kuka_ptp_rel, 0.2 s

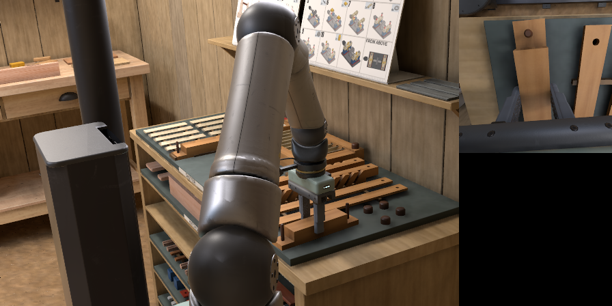R joints -50 42 -3 96 3 43 42, 409 411 47, 0 0 -100, -7 100 0, 39. Torso joints 480. Base. Camera -215 -617 640, 37 87 -33, 91 -42 -8

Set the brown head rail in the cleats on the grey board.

PTP_REL {A1 -0.02, A2 -0.19, A3 -0.01, A4 0.00, A5 0.00, A6 0.17, A7 0.02}
GRIP(29.2)
